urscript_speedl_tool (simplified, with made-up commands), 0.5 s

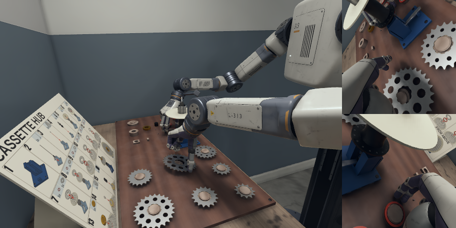R -13 361 786, -1 100 -1, -67 -1 -74, 54, tips 15 12 124, 24 81 125, 7 82 125, -10 40 66, -21 39 59. L 21 346 510, -19 98 -11, 34 -4 -94, 96, tips 16 13 123, 25 -134 107, 4 -130 119, -10 -40 66, -22 -39 59. Base. Camera 1210, -2 34 94, 100 5 0

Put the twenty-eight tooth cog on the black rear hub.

right: speedl(in_tool([0.000, 0.000, 0.000, 0.00, 0.00, 0.00]), a=5)
right: rq_move(111)
right: set_thumb([0.000, 0.000, 0.000])
right: set_index([0.000, 0.000, 0.000])
right: set_middle([0.000, 0.000, 0.000])
right: set_ring([0.000, 0.000, 0.000])
right: set_little([0.000, 0.000, 0.000])
left: speedl(in_tool([0.004, -0.001, 0.015, 0.00, 0.00, 0.01]), a=5)
left: rq_move(0)
left: set_thumb([0.000, 0.000, 0.000])
left: set_index([0.000, 0.000, 0.000])
left: set_middle([0.000, 0.000, 0.000])
left: set_ring([0.000, 0.000, 0.000])
left: set_little([0.000, 0.000, 0.000])
set_base([0.000, 0.000, 0.000])
